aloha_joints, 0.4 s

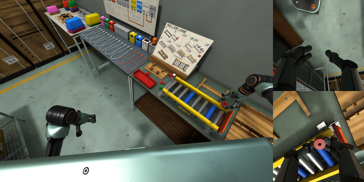R joints -3 68 75 69 -81 156, 386 -639 110, -1 0 -100, -99 -17 1, 20, tips 0 -17 145, 12 19 146, -12 19 146. L joints -19 19 140 17 -107 -66, 331 269 130, 21 0 -98, -15 99 -3, 36, tips 0 27 145, 12 -26 146, -12 -26 147. Torso joints 891. Base. Camera 123 -8 731, 55 -4 -83, -8 -100 0
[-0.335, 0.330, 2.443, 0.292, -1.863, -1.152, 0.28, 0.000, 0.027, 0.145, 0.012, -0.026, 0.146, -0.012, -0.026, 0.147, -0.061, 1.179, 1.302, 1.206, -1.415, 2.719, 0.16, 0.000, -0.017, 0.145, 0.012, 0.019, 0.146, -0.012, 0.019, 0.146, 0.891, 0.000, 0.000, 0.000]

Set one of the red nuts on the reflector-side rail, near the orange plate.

[-0.334, 0.330, 2.443, 0.292, -1.863, -1.153, 0.29, 0.000, 0.027, 0.145, 0.012, -0.026, 0.146, -0.012, -0.026, 0.147, -0.044, 1.151, 1.285, 1.176, -1.417, 2.708, 0.04, 0.000, 0.014, 0.128, 0.012, -0.009, 0.133, -0.012, -0.009, 0.133, 0.891, 0.000, 0.000, 0.000]
